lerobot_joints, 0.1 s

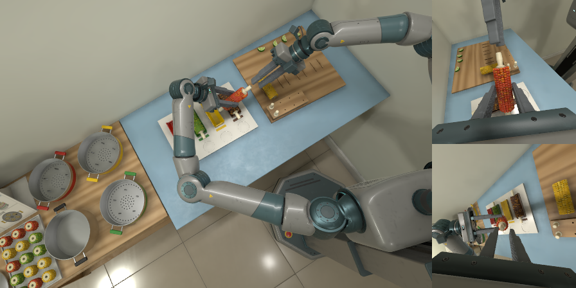R joints 112 2 -100 79 -50 44 81, 601 270 264, 0 69 -72, -27 -69 -67, 30. L joints 69 62 -48 84 -60 95 -63, 601 371 183, 0 -70 -71, -100 -1 1, 45. Torso joints 618. Base. Camera 187 499 1086, 26 -1 -96, -27 -96 -7
{"right_j1.pos": 111.6, "right_j2.pos": 2.4, "right_j3.pos": -100.2, "right_j4.pos": 78.7, "right_j5.pos": -50.3, "right_j6.pos": 44.0, "right_j7.pos": 81.0, "right_grip.pos": 23, "left_j1.pos": 69.1, "left_j2.pos": 62.3, "left_j3.pos": -48.4, "left_j4.pos": 84.2, "left_j5.pos": -59.9, "left_j6.pos": 94.5, "left_j7.pos": -63.3, "left_grip.pos": 35, "t1.pos": 618.0, "forward.pos": 0.0, "left.pos": 0.0, "turn_left.pos": 0.0}

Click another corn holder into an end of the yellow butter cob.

{"right_j1.pos": 114.1, "right_j2.pos": 0.3, "right_j3.pos": -104.2, "right_j4.pos": 77.9, "right_j5.pos": -50.6, "right_j6.pos": 50.4, "right_j7.pos": 82.8, "right_grip.pos": 23, "left_j1.pos": 71.5, "left_j2.pos": 63.4, "left_j3.pos": -50.5, "left_j4.pos": 82.1, "left_j5.pos": -62.6, "left_j6.pos": 97.4, "left_j7.pos": -55.3, "left_grip.pos": 26, "t1.pos": 618.0, "forward.pos": -0.1, "left.pos": 0.2, "turn_left.pos": 0.0}
